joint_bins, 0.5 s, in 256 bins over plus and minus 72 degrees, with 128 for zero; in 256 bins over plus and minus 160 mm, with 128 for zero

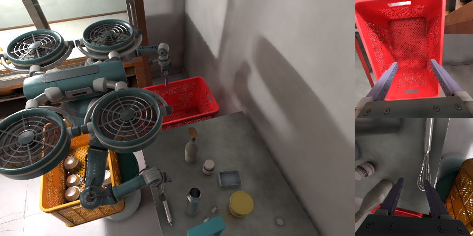R joints -48 55 46 126 -102 82 102, 217 -346 133, 24 23 -94, -97 10 -22, 50. L joints 64 48 -57 78 70 -99 24, 397 295 161, 0 0 -100, 0 100 0, 80. Torso joints 556. Camera 146 -770 1192, 18 58 -80, 96 -29 1

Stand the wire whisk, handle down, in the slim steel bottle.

125 124 115 127 100 121 122 158 128 128 128 128 128 128 128 255 128
